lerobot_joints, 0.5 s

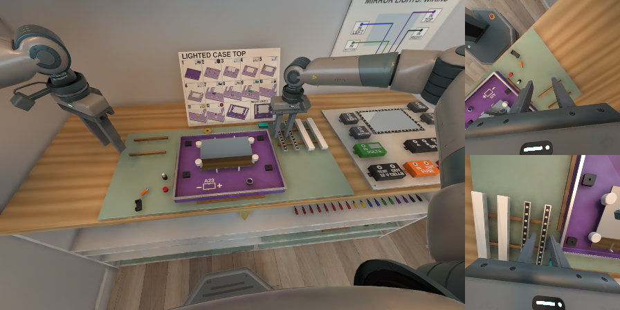R joints 96 44 -111 93 -86 73 -130, 646 -296 40, -1 0 -100, 5 100 0, 34. L joints 99 53 -92 113 97 -93 27, 553 283 172, 0 0 -100, 56 83 0, 50. Torso joints 654. Base. Camera 132 -12 574, 62 -10 -77, -15 -99 0
{"right_j1.pos": 96.4, "right_j2.pos": 43.7, "right_j3.pos": -110.7, "right_j4.pos": 92.8, "right_j5.pos": -85.8, "right_j6.pos": 73.4, "right_j7.pos": -129.5, "right_grip.pos": 26, "left_j1.pos": 98.9, "left_j2.pos": 52.5, "left_j3.pos": -91.8, "left_j4.pos": 112.8, "left_j5.pos": 96.9, "left_j6.pos": -92.6, "left_j7.pos": 26.5, "left_grip.pos": 39, "t1.pos": 654.2, "forward.pos": 0.0, "left.pos": 0.0, "turn_left.pos": 0.0}

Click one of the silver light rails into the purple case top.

{"right_j1.pos": 95.8, "right_j2.pos": 43.6, "right_j3.pos": -110.8, "right_j4.pos": 92.9, "right_j5.pos": -86.6, "right_j6.pos": 72.8, "right_j7.pos": -129.0, "right_grip.pos": 26, "left_j1.pos": 98.9, "left_j2.pos": 52.5, "left_j3.pos": -91.8, "left_j4.pos": 112.8, "left_j5.pos": 96.9, "left_j6.pos": -92.7, "left_j7.pos": 26.5, "left_grip.pos": 39, "t1.pos": 654.3, "forward.pos": 0.0, "left.pos": -0.1, "turn_left.pos": 0.0}
